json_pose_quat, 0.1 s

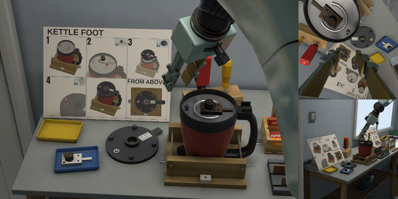R 922 317 281, 39 27 -88, -57 82 0, 45. Camera -153 308 1007, 80 7 -59, 7 -100 -1
{"arm": {"position": [0.922, 0.317, 0.281], "rotation": [0.232, -0.290, 0.926, 0.074], "gripper": 0.045}}

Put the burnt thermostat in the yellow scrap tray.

{"arm": {"position": [0.909, 0.270, 0.288], "rotation": [0.237, -0.274, 0.930, 0.069]}}
